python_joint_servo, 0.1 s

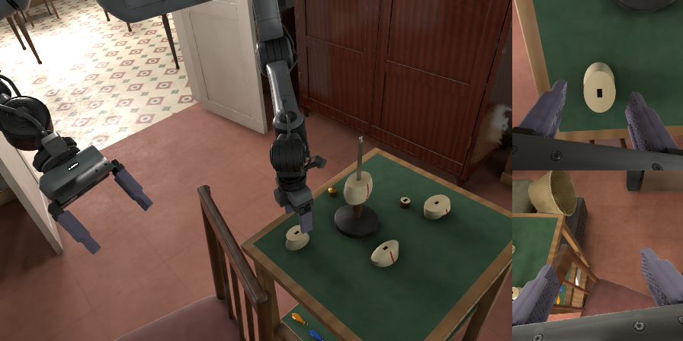R joints 16 68 -24 118 -43 -23 -98, 531 -304 390, 67 30 -68, 41 -91 0, 94. L joints 10 0 -27 74 -11 -85 -57, 439 78 81, 0 6 -100, 100 -7 0, 69. Torso joints 630. Base. Camera 1032 -280 820, -71 31 -63, 49 86 -12
right.servo_j([0.281, 1.191, -0.420, 2.063, -0.754, -0.406, -1.715])
right.gripper.move(0.094)
left.servo_j([0.176, -0.003, -0.468, 1.292, -0.194, -1.476, -0.987])
left.gripper.move(0.069)
torso.move(0.630)
base.move(0.000, 0.000, 0.000)

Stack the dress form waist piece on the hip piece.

left.servo_j([0.173, -0.039, -0.432, 1.250, -0.148, -1.432, -0.933])
